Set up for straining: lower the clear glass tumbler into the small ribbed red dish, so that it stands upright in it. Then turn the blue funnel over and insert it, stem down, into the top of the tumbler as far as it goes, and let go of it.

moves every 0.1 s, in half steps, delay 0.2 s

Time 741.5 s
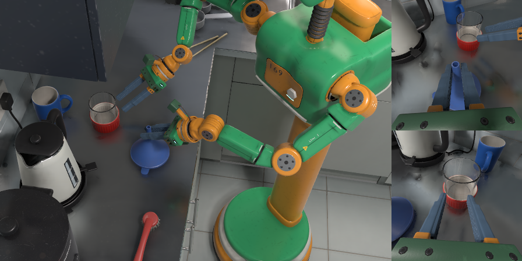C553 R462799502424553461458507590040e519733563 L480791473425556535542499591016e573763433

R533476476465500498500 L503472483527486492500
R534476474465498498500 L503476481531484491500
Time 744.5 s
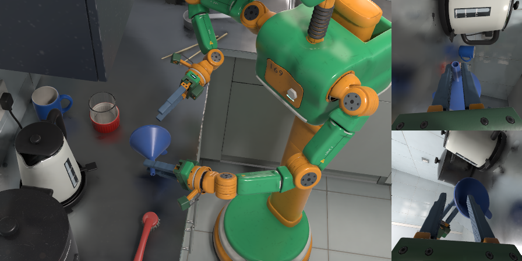C553 R492775474438516423490596528040e518737561 L484789444417532545467406508016e584770429

R479502461496498499500e476510467
R480502463e479508469
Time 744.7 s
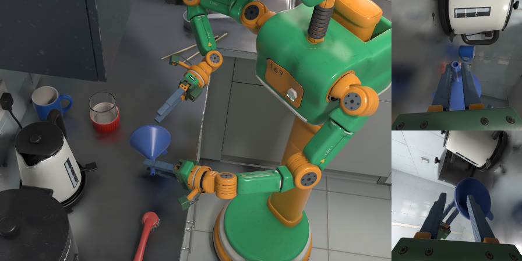C553 R491775471438516423490596527040e516739560 L484789444417533545467406508016e584770429

R483502470
R489502480500500498500
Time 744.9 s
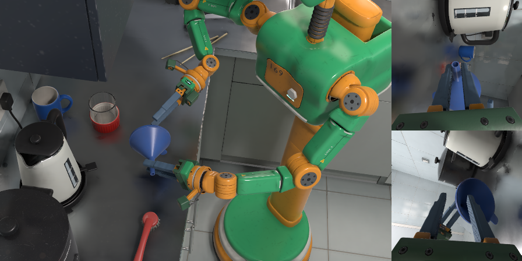C553 R488776466439515422490596526040e513740555 L484789444417533545467406508016e583770429

R494502487
R499500492
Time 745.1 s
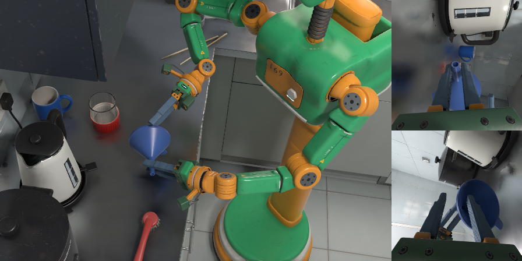C553 R486776464439515422490596526040e512741554 L484789444417533545467406508016e583770429

hold
hold
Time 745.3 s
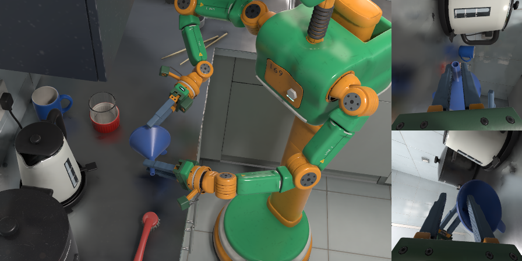C553 R485776462439515422491596525040e512741552 L484789444417532545468406508016e583770429

hold
R502500500500500500460
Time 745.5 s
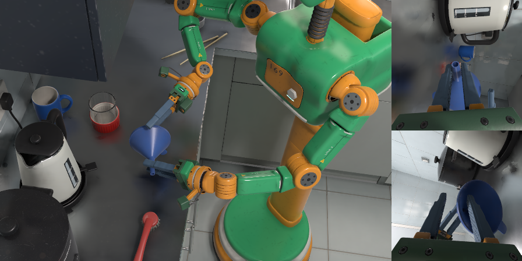C553 R485776462439515422491596525040e511741552 L484789444417532545468406508016e583770429

hold
hold
R504498499
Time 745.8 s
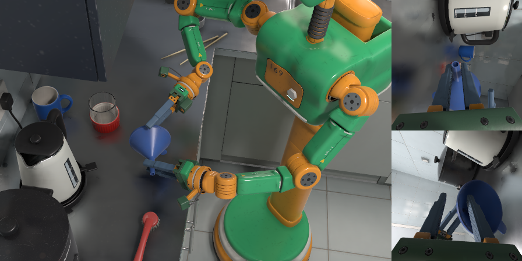C553 R485776462439515422491596525019e511741552 L484789444417532545468406508016e583770429

hold
hold
